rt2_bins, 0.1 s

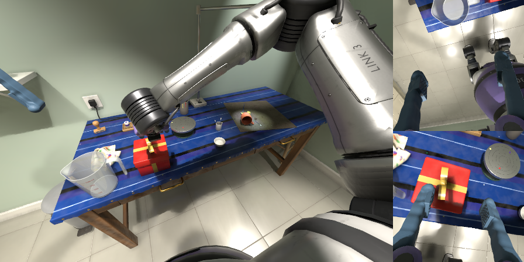R 498 -35 232, 67 -2 -74, -4 -100 -1, 70. L 430 209 408, 0 0 -100, 0 -100 0, 100. Camera 118 -34 522, 71 -30 -64, -39 -92 0

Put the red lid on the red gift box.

0 127 127 128 128 128 128 77 128 128 128 128 128 128 0
